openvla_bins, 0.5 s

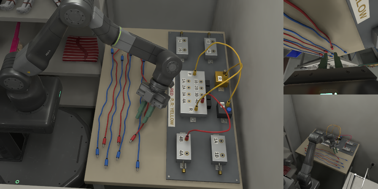R 1 85 1257, -43 86 29, 78 51 -36, 20. Base. Camera 1948, 0 -57 -82

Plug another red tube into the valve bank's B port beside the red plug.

124 144 136 124 120 123 46 128 128 128
